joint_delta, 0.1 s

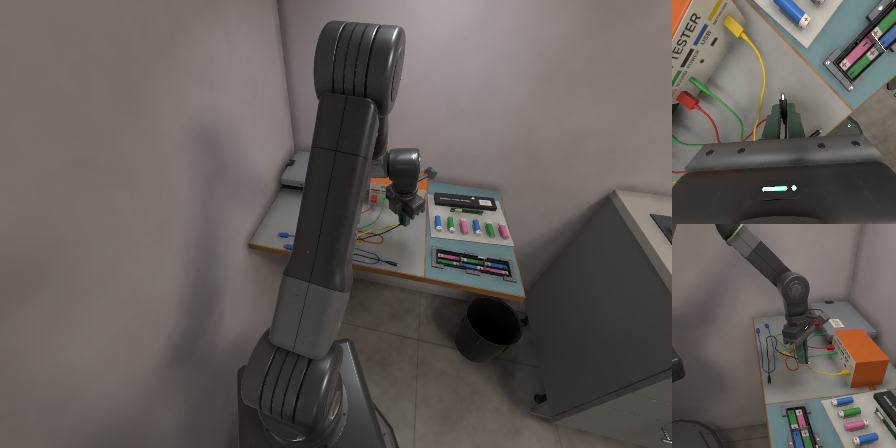R joints 35 46 88 -12 37 46, 457 -385 892, 6 -20 -98, -95 -32 0, 9. Torso joints 473. Camera -91 -23 1516, 67 -18 -72, -26 -97 0

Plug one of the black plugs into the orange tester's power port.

R498516458554504290491
